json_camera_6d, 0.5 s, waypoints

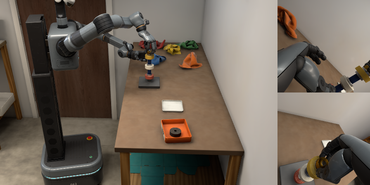R 70 -263 1925, 0 87 49, 66 37 -66, 24, tips 17 27 123, 25 68 124, 6 68 124, -13 42 57. L 36 -240 2107, 25 46 -85, -97 12 -22, 68, tips 16 -4 123, 27 -89 125, 6 -89 124, -13 -41 66. Camera 934, 0 -88 -48
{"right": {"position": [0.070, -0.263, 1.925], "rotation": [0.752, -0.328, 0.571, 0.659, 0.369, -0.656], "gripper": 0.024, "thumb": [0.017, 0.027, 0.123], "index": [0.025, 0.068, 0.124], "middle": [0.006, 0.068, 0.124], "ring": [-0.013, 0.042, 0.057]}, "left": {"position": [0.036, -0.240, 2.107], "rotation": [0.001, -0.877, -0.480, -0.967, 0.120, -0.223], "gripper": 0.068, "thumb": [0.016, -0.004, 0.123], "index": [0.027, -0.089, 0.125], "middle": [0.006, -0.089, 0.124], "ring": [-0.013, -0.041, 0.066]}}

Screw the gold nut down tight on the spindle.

{"right": {"position": [0.069, -0.261, 1.923], "rotation": [1.000, 0.008, -0.012, -0.014, 0.488, -0.873], "gripper": 0.010, "thumb": [0.019, 0.047, 0.117], "index": [0.024, 0.057, 0.122], "middle": [0.006, 0.058, 0.121], "ring": [-0.013, 0.041, 0.058]}, "left": {"position": [0.035, -0.240, 2.106], "rotation": [0.001, -0.877, -0.481, -0.968, 0.121, -0.222], "gripper": 0.067, "thumb": [0.017, -0.005, 0.123], "index": [0.028, -0.089, 0.124], "middle": [0.006, -0.089, 0.124], "ring": [-0.013, -0.041, 0.067]}}
